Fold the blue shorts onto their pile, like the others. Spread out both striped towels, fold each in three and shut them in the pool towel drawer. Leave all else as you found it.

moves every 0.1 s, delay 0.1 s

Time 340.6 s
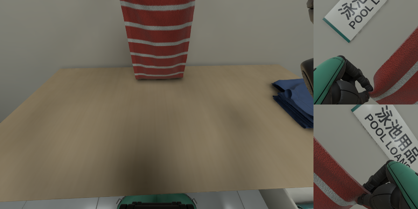C549 R530485379511573568480435573000t514540626i519553626m504552627r488547622l473549609e581522291 L467488379501573569472566430000t508456622i519449624m507455563r490457556l478458551e399501277 E500535

R500507483499500500500e510503496 L500507483
R500509484498500500500e511503495 L500508483499500500500
R500510484498500500500 L500509483498500500500
R500511483 L500510483
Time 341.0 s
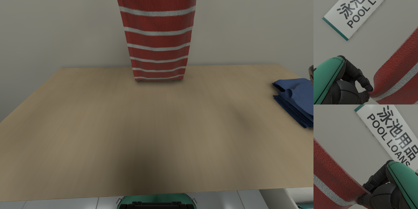C549 R530489371511574566480436574000t514540626i519553626m504552627r488547622l473549609e586524289 L466491371501574567472564429000t508456622i519449624m507455563r490457556l478458551e394502273 E500535

R500512483499500500500 L500512483
R500513483 L500514483499500500500
R500513483498500500500 L500514484
R500514483 L500515484498500500500
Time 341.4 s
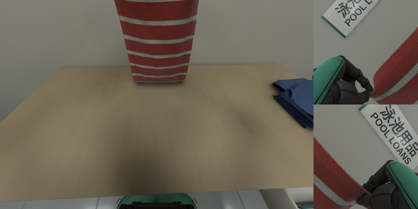C549 R530494363511574566480437575000t514540626i519553626m504552627r488547622l473549609e590528287 L466497364501575566472564428000t508456622i519449624m507455563r490457556l478458551e390505270 E500535

R500515484 L500515483e492503492
R500516484499500500500 L500516484e492502491
R500516484498500500500 L500515484499500501500
R500516483498500500500 L500516484498500501500
